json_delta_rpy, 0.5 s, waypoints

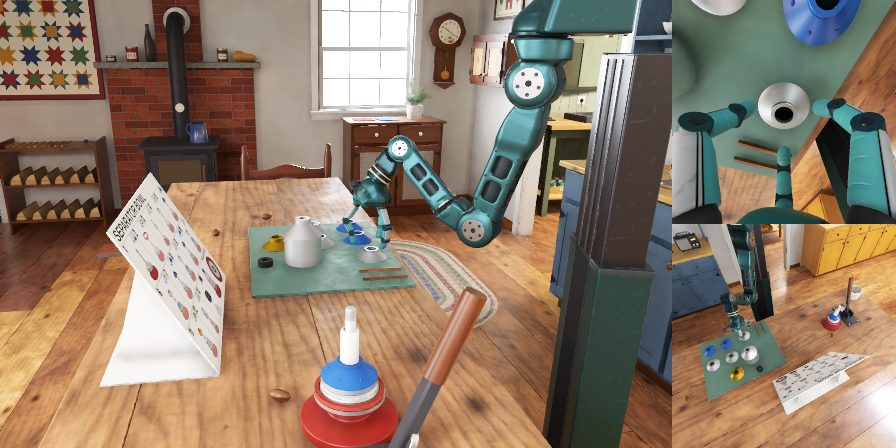R 424 -107 63, 0 0 -100, -98 -19 0, 76, tips 0 -46 152, 41 23 153, -40 23 153. Base. Camera 299 1207 525, 16 -94 -31, -99 -17 0

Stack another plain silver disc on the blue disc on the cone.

{"arm": {"position": {"x": 0.2, "y": 0.0, "z": -25.9}, "rotation": {"roll": -0.1, "pitch": -0.5, "yaw": 0.0}, "grip": 0.32, "thumb": {"thumb_x": 0.0, "thumb_y": 16.3, "thumb_z": 0.8}, "index": {"index_x": -13.7, "index_y": -7.5, "index_z": 0.1}, "middle": {"middle_x": 13.7, "middle_y": -7.5, "middle_z": 0.1}}}
